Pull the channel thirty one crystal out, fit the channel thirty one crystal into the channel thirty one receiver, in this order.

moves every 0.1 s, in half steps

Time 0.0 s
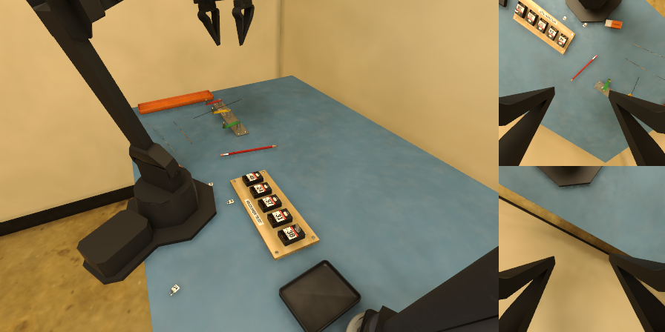C538 R678565281499600499415500553066 L486537416499600499416500554066

R501492504504500499500 L500492500503500497500
L502494493503506497500
L508498485503516495500
L514508464502534493500
L519520441503554489500
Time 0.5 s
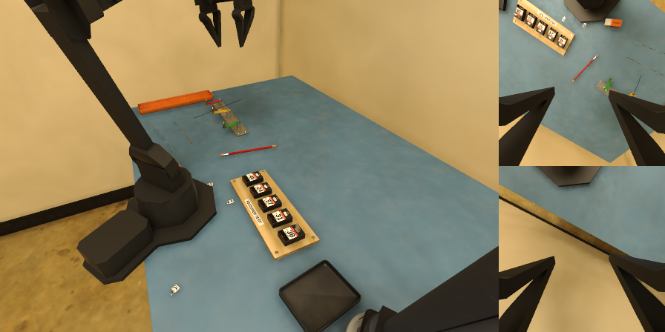C538 R678565282499600499415500553066 L486538415499600498418500558066

L526534418503572484500
L531548402503586482500
L536556390500596481500
L538560383500602481500
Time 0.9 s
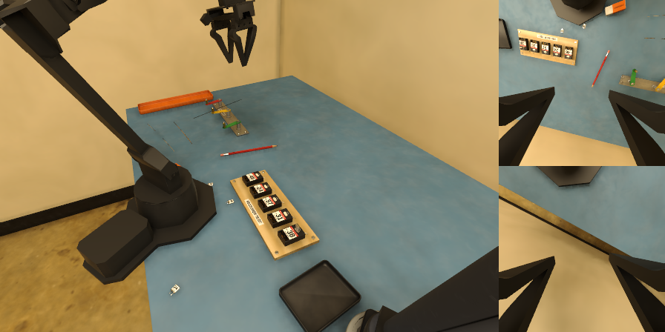C538 R678565282499600499415500553066 L491546401506600497454506589066

L538562383500602479500
L538564383500602479500
L538566385498602480500
L536566383498602480500
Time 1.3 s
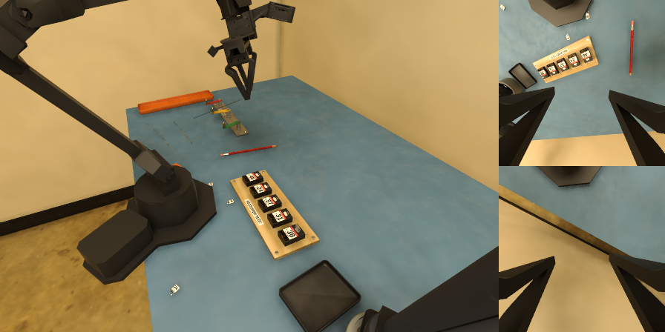C538 R678565282499600499415500553066 L497557383512599490511509599066

L536566383498602482500
L536564383496602482500
L535562388497596484500
L533560395498586486500
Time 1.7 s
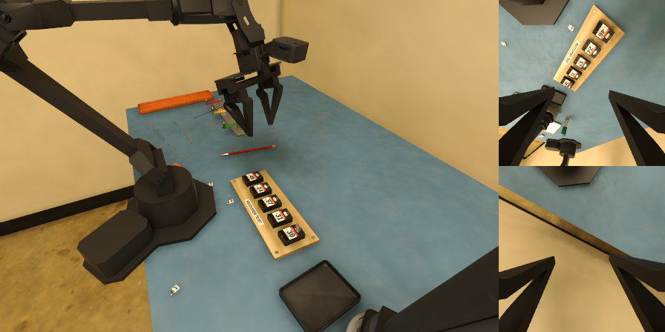C538 R678565282499600499415500553066 L503568365512597481564506576066

L530558404498574488500
L527556414496562489500
L524554425497548490500
L521552436498534492500
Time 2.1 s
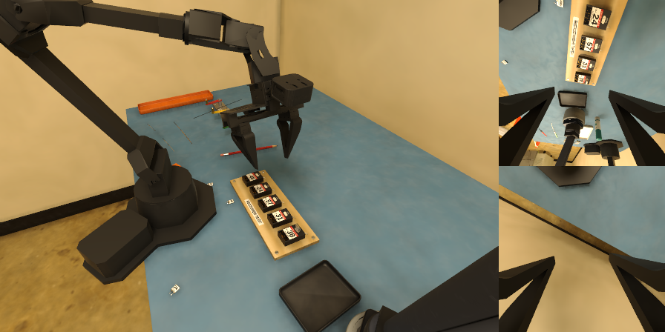C538 R678565282499600499415500553066 L507577351510597476588503547066

L519544448499520496500
L513534462
L508522474
hold
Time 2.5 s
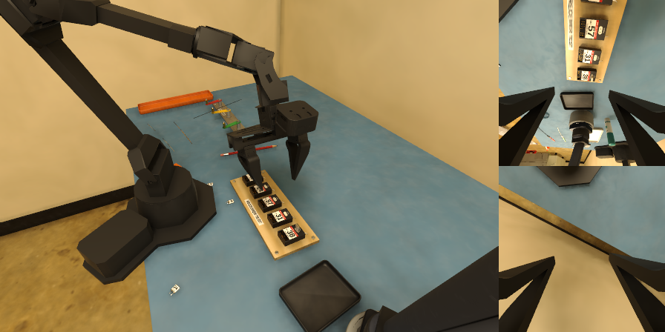C538 R678565282499600499415500553066 L509584344509596475592502539066

hold
hold
hold
L510506491499500498493
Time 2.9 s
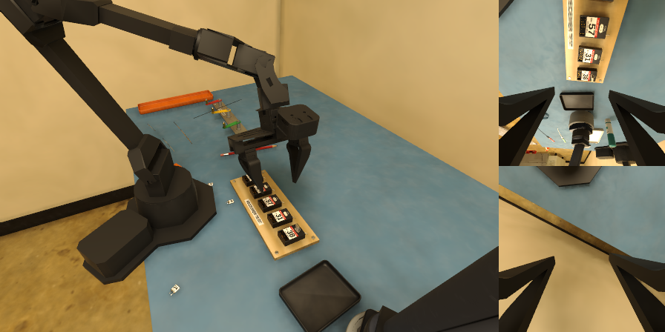C538 R678565282499600499415500553066 L510584344509596475592502539066

L518516484501500497473
L535532472504502499500
L547544464508502498466
L550548461510504497500
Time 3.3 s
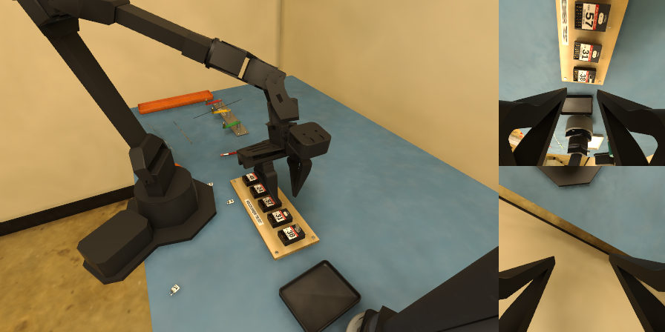C538 R678565282499600499415500553066 L513589341508597477592502539037

L549544463
L534544470506502498500
L520544479504502499500
L512538486504502499500
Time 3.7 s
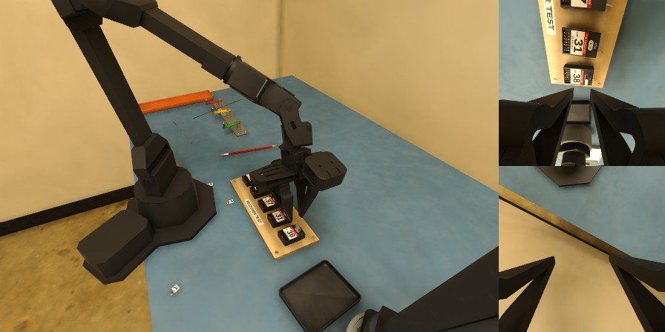C538 R678565282499600499415500553066 L518599336507598481593500538021

L508528491
L503518495
hold
hold
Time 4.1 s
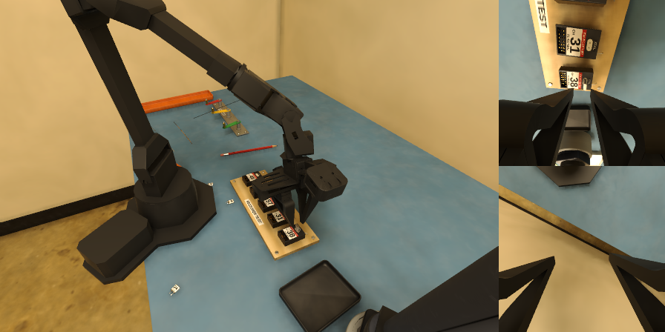C538 R678565282499600499415500553066 L518602336507598482593500537021

L501498497499502498500
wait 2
L511500501
L518504505497500497500
L515512506497500499500
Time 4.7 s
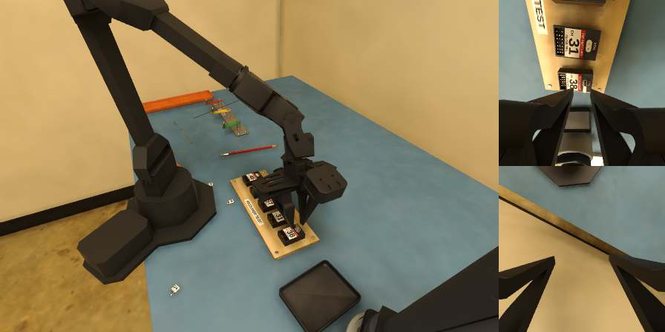C538 R678565282499600499415500553066 L518603336506598482593501536021

L508514506497498499500
L505510503
L501506502
hold
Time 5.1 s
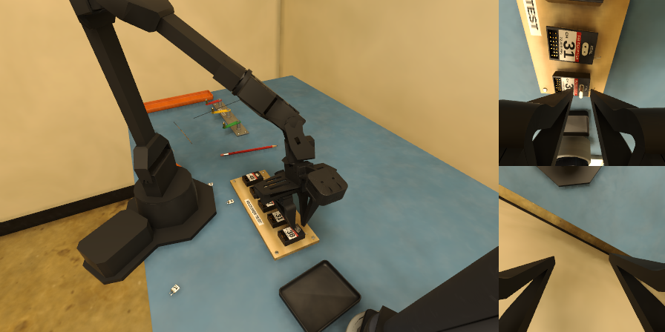C538 R678565282499600499415500553066 L519605336506598481593501536021

hold
hold
L504498501499500498479
hold
hold
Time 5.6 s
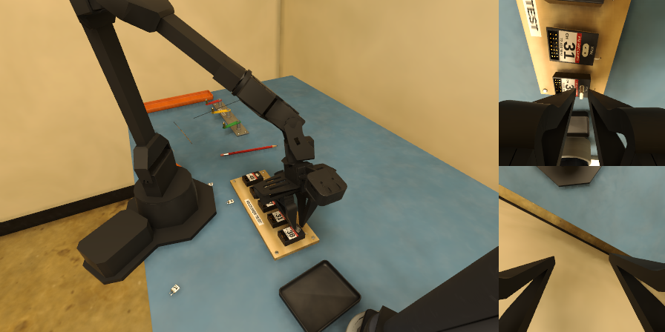C538 R678565282499600499415500553066 L519605336506598481593501536011

hold
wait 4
L510484499499498496500
L516472499498498494500
L516464499498496492500
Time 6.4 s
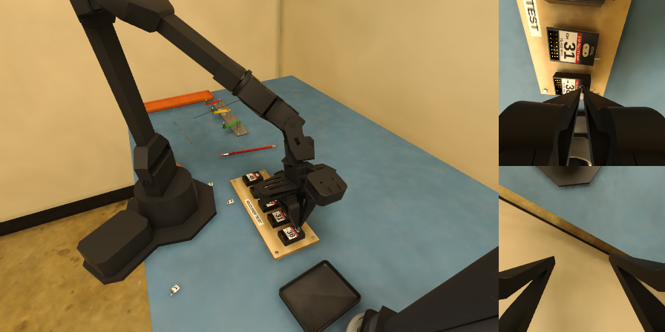C538 R678565282499600499415500553066 L519605336506598481593501536004

L516458499
L516452499
L514454504
L500464521499502496500
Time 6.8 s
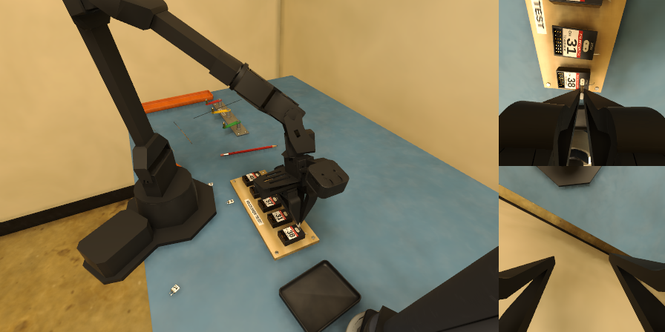C538 R678565282499600499415500553066 L519602336507598481593501537004

L490474539499504498500
L482482554499506498500
L477490558500506500500
L479500547
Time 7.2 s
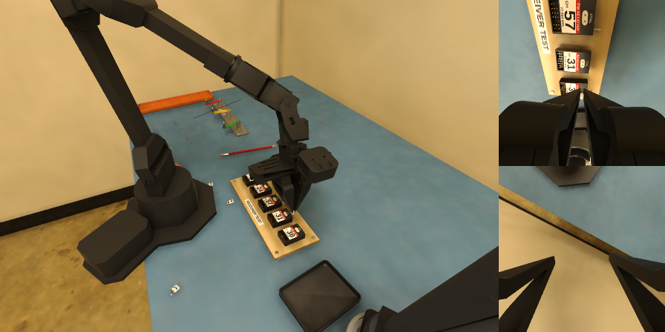C538 R678565282499600499415500553066 L517599342506598481594501534004

L488508533500502500500
L494512519
L499512509
L501510504497500499500
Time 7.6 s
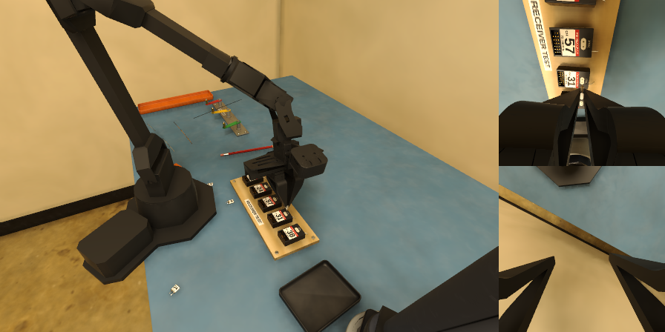C538 R678565282499600499415500553066 L514601347504598481595502533004

hold
hold
hold
hold
L501500502
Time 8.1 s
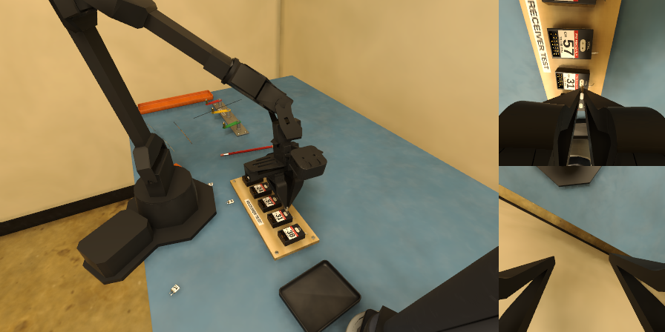C538 R678565282499600499415500553066 L514602348504598480595503532004

L501502502
L501504502
L501506502
hold
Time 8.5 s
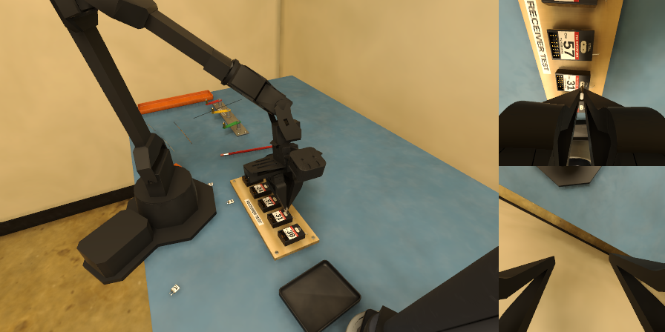C538 R678565282499600499415500553066 L514603348504598480595503532004

hold
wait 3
L504500499
L503502497
L503504497
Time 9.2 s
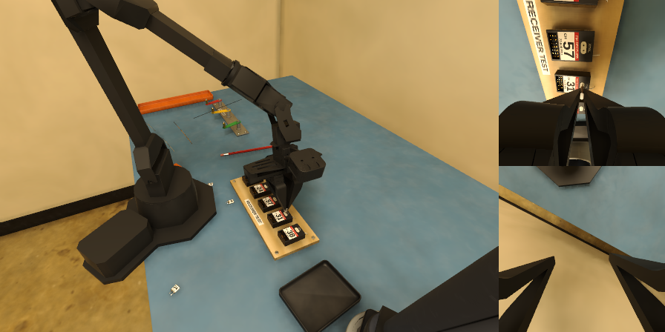C538 R678565282499600499415500553066 L514604348504598480595503532004

L503504497
hold
hold
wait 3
L502504499
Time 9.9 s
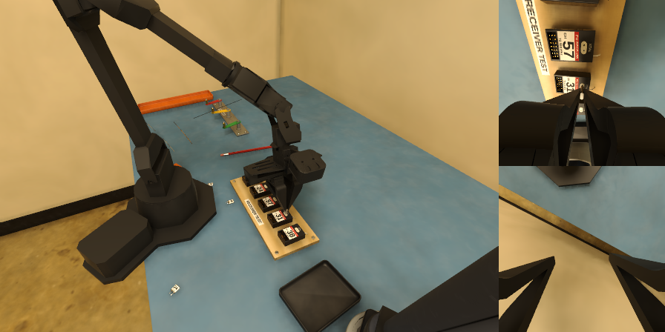C538 R678565282499600499415500553066 L514604347504598480594503533004

L503508503
L503512503
L503512503
L503510503
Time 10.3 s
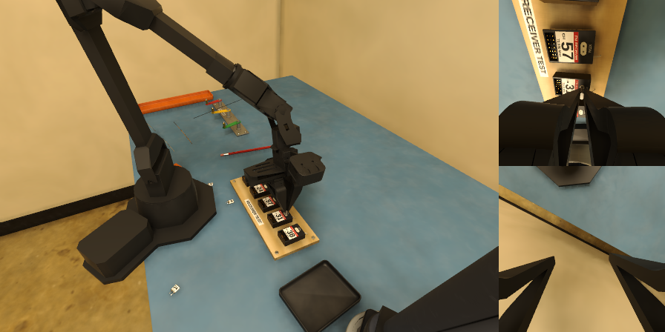C538 R678565282499600499415500553066 L514605347504598480595503532004

hold
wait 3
L503504503
L501502504501500497517
hold
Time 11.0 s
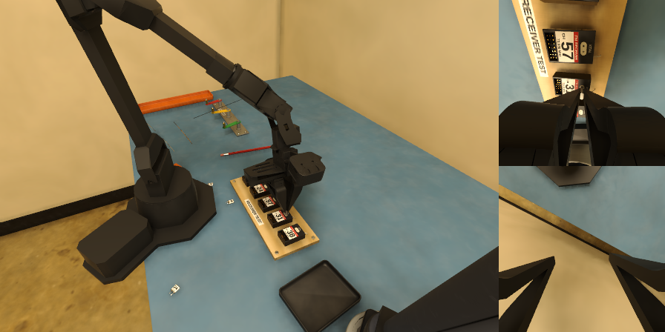C538 R678565282499600499415500553066 L514605347504598480595503532004

hold
hold
L503496503
L503488503
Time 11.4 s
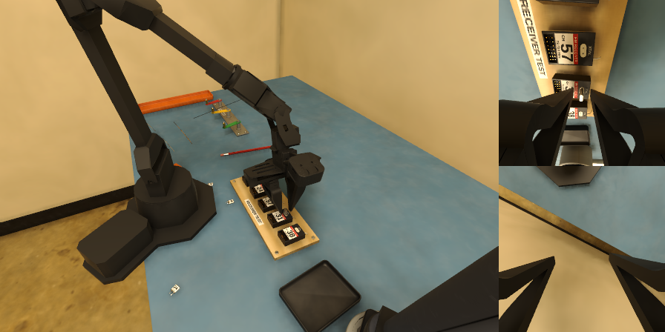C538 R678565282499600499415500553066 L514606348504598480595502532021

L503474503
L504452505
L509430510
L511416513
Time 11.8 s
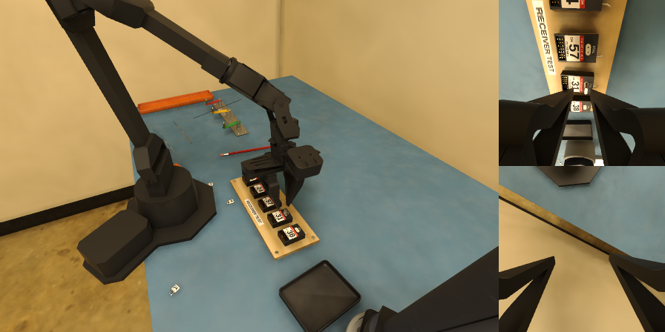C538 R678565282499600499415500553066 L512601348502598480595504531021

L509414516
L507424516
L505438515
L508454512
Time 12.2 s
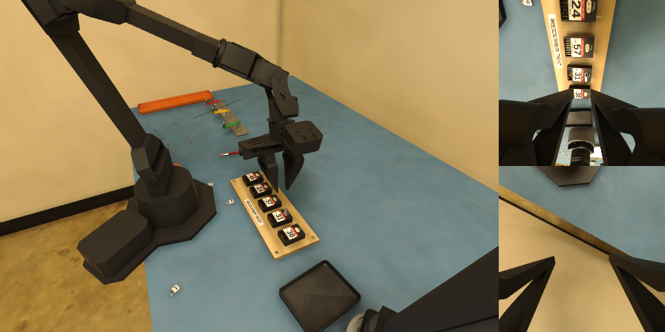C538 R678565282499600499415500553066 L512592350502598480595504532021

L509468508
hold
hold
hold
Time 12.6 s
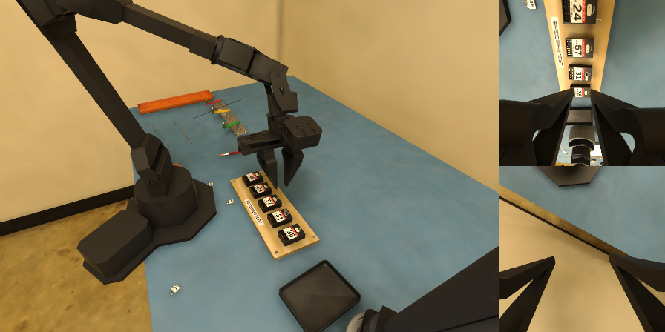C538 R678565282499600499415500553066 L511590351502598480595504532021

hold
hold
hold
hold
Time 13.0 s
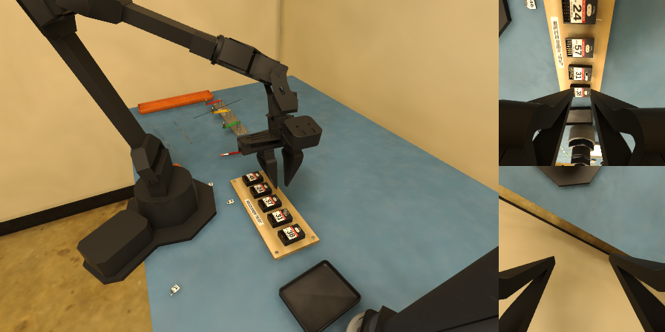C538 R678565282499600499415500553066 L511590351502598480595504532021

hold
hold
hold
hold
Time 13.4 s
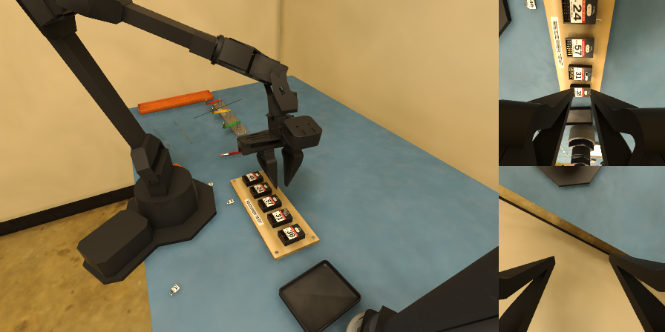C538 R678565282499600499415500553066 L511590351502598480595504532021

done
